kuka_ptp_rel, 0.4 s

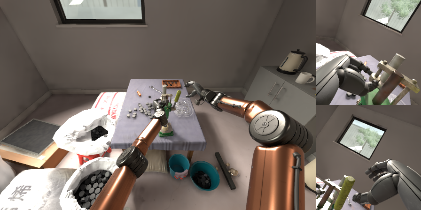R joints 19 48 13 71 -83 -31 62, 734 -188 463, 55 53 -64, 72 9 69, 50, tips 12 8 105, 18 71 105, 3 71 105, -10 72 102. L joints -3 110 109 25 -25 -34 -22, 820 -47 331, 81 -54 -23, -56 -83 0, 5, tips 12 -27 103, 14 -53 104, 5 -36 58, -8 -35 52. Torso joints 28. Camera 67 -2 880, 79 -2 -62, -2 -100 0

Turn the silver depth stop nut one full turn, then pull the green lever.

R: PTP_REL {A1 -0.07, A2 0.34, A3 -0.16, A4 -0.59, A5 -0.47, A6 -0.04, A7 0.63}
R: GRIP(50.7)
L: PTP_REL {A1 3.70, A2 -1.94, A3 -2.04, A4 -1.43, A5 15.75, A6 16.49, A7 -15.25}
L: GRIP(0.0)
L: SET_thumb({thumb_x 0.4, thumb_y 1.9, thumb_z 2.0})
L: SET_index({index_x 0.0, index_y -1.5, index_z 2.1})
L: SET_middle({middle_x 0.1, middle_y -0.1, middle_z -3.7})
L: SET_ring({ring_x 0.0, ring_y 0.0, ring_z -2.7})
